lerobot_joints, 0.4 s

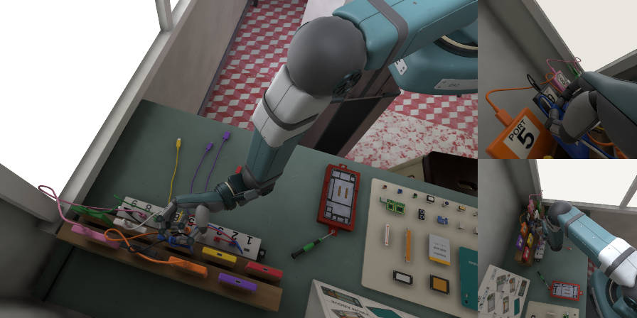R joints 71 89 90 -87 80, 298 -571 965, 82 -55 -12, -54 -83 12, 1, tips 20 35 107, 18 57 109, 6 45 62. Torso joints 863. Base. Camera 434 -503 1599, -43 15 -89, 18 98 7
{"j1.pos": 70.6, "j2.pos": 88.6, "j3.pos": 90.2, "j4.pos": -87.0, "j5.pos": 80.4, "grip.pos": 1, "thumb_x.pos": 20.1, "thumb_y.pos": 34.9, "thumb_z.pos": 106.6, "index_x.pos": 18.3, "index_y.pos": 56.8, "index_z.pos": 108.9, "middle_x.pos": 6.5, "middle_y.pos": 44.7, "middle_z.pos": 62.4, "t1.pos": 863.3, "forward.pos": 0.0, "left.pos": 0.0, "turn_left.pos": 0.0}

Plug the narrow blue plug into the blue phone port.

{"j1.pos": 70.6, "j2.pos": 88.2, "j3.pos": 90.9, "j4.pos": -87.1, "j5.pos": 80.4, "grip.pos": 0, "thumb_x.pos": 18.6, "thumb_y.pos": 44.9, "thumb_z.pos": 100.6, "index_x.pos": 20.3, "index_y.pos": 47.8, "index_z.pos": 101.9, "middle_x.pos": 6.5, "middle_y.pos": 44.2, "middle_z.pos": 66.9, "t1.pos": 862.9, "forward.pos": -0.1, "left.pos": 0.0, "turn_left.pos": 0.0}
